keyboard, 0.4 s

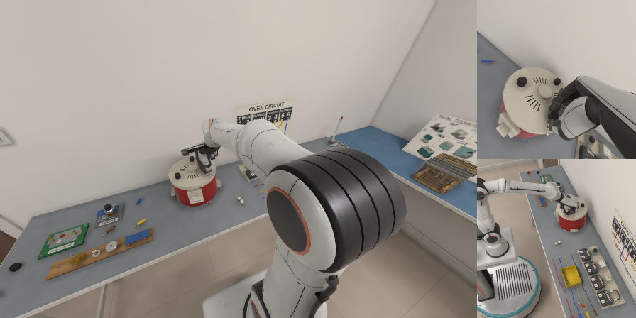R -153 505 572, 1 100 -1, -50 1 87, 17, tips 22 48 176, 34 86 178, 8 85 178, -14 60 80, -31 59 73. Camera 682, 0 61 79, 100 0 0

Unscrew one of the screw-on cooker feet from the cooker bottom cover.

> q21 x14
